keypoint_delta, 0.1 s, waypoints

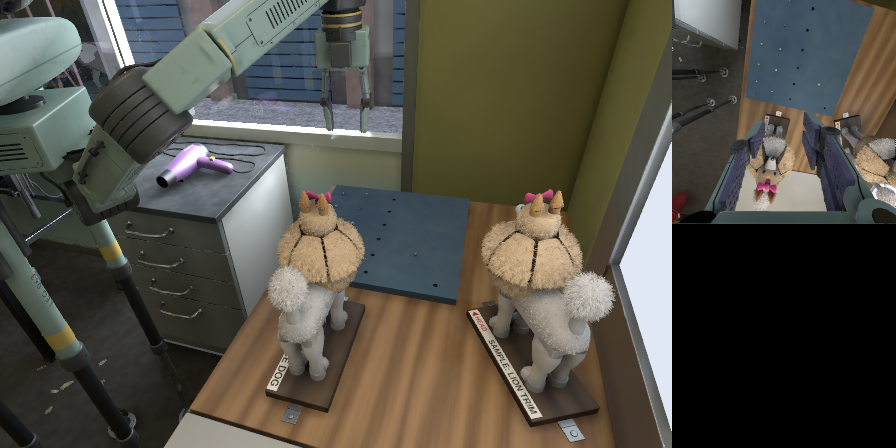R 1 281 720, 0 100 -3, 100 0 -10, 48. Base. Camera 631, -4 57 82, 100 7 0

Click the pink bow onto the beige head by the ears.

done
